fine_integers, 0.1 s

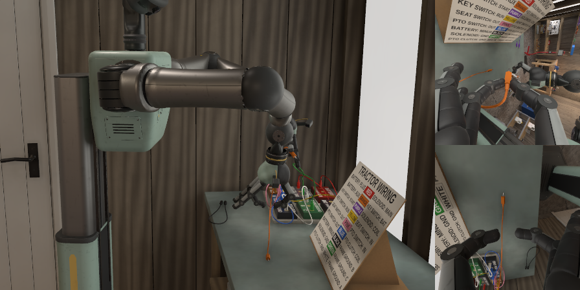R 448 -36 165, -9 15 -98, -99 -8 8, 22, tips 0 -21 129, 23 101 131, 0 19 130, -23 97 134. L 525 172 294, 12 -78 -61, -9 -62 78, 4, tips 0 12 144, 23 -77 145, 0 -10 146, -23 -77 145. Base. Camera 369 -1378 606, -5 98 -19, 100 6 1
44794,-3583,16454,-22549,20990,2566,2176,0,-2055,12854,2303,10059,13101,0,1891,13026,-2303,9743,13366,52518,17230,29444,22311,-408,1796,411,0,1174,14377,2303,-7746,14539,0,-1007,14606,-2303,-7727,14548,0,0,0

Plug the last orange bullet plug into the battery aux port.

44242,-4238,10877,-22418,22742,1549,2211,0,-2123,12855,2303,10351,12810,0,1901,13019,-2303,10222,12900,52544,17345,29420,22306,-397,1788,0,0,-1328,12974,2303,-7736,14546,0,2919,11902,-2303,-7717,14556,1,-5,-5
